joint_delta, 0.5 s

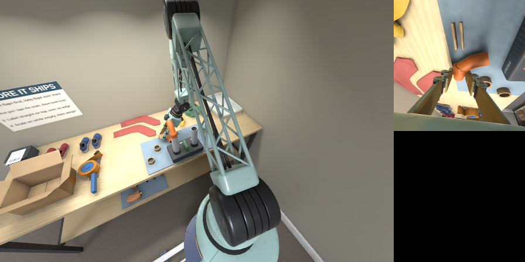R joints 24 55 115 82 33 -166, 757 -126 53, 29 46 -84, -88 47 -5, 43. Torso joints 226. Base. Camera 39 156 856, 51 -47 -73, -68 -73 0

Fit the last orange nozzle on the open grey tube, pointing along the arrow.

R505467506457510576490
